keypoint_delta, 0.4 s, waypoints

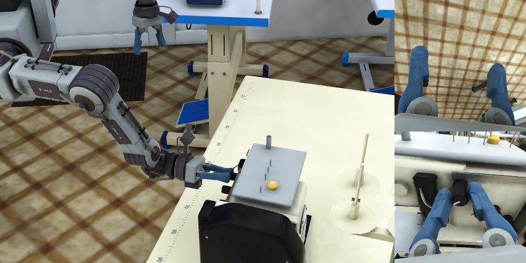R 39 842 999, 95 0 -32, -30 -34 -89, 18. L -157 691 1380, 0 99 -11, -75 -7 -66, 72. Base. Camera 1855, -2 58 81, 100 4 0

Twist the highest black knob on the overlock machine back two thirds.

R500500500490507470510493530
